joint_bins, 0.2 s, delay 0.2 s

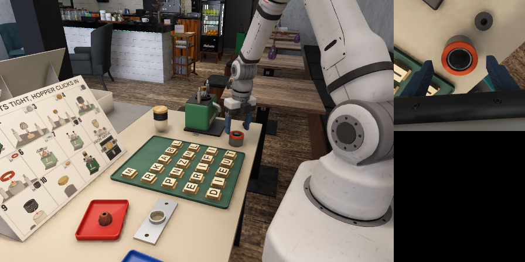R joints 38 36 116 0 28 -6, 434 -288 67, 0 0 -100, -52 -85 0, 75. Torso joints 506. Base. Camera 107 525 500, 47 -75 -46, -84 -54 2

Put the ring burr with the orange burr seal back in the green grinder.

128 133 127 128 123 128 173 128 128 128 128
